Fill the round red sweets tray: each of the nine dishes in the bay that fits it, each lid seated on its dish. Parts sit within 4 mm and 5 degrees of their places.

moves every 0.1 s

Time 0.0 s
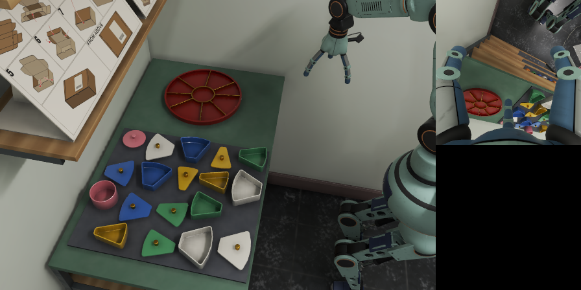C549 R599735538501600500473500404142t500418647i571541647m429541647e647638475

Rt500501500i499500500m501500500
R500500500500512500500t500512500i490494500m510494500
R500499500500531500500
R500499500500530500500t500511499i491495499m509495499
R500500500500515500500t500507499i491495499m509495499
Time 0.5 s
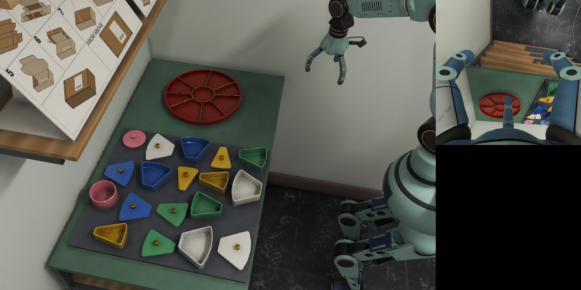C549 R599735538501600500443500418122t500431647i560534647m440534647e647638475

Rt500506500i490495500m510495500
Rt500505500i490494500m510494500
Rt500505500i489494500m511494500
R500499500t500507500i490494500m510494500
R500495500t500508500i490494500m510494500e500495500
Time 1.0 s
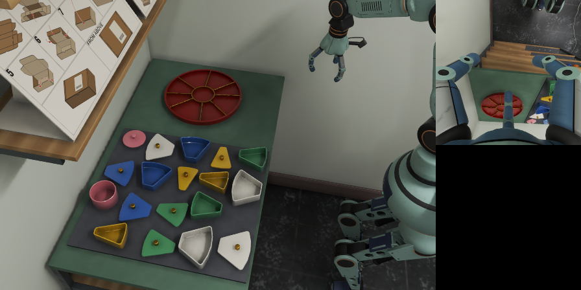C549 R599735538501600500442500419092t500441647i544526647m456526647e647638475

R499487500t500509500i490494500m510494500e500487501
R499478501t500509500i490494500m510494500e500479500
R498473501500500501500t500509500i490494500m510494500e501476500
R499474501t500510500i490494500m510494500e501475500
R500477500t500512500i490494500m510494500e500475501
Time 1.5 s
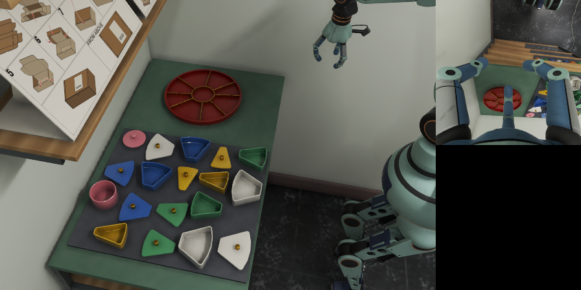C549 R599722539500600500442500419060t500455647i530517647m470517647e648628475

R500480500t500512500i489494500m511494500e499475502
R500484500t500512500i490494500m510494500e499476504
R501491500500500499500t500512500i495497500m505497500e498479505
R502499499t500512500i496498500m504498500
Rt500501500i497498499m503498499
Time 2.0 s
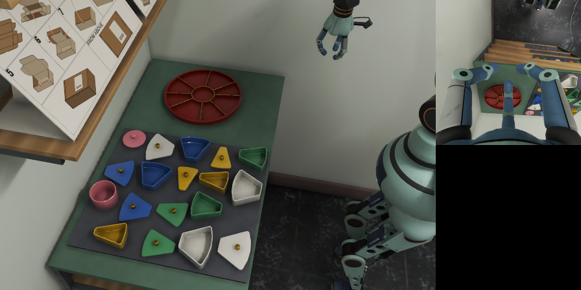C549 R598717539501600500442500419031t500474647i520511647m480511647e647616476

Rt500507497i488493495m512493495
Rt500502499i498499499m502499499
Rt500509497i492496496m508496496
Rt500512496i489493494m511493494
Rt500499502i504502502m496502502 B503503501
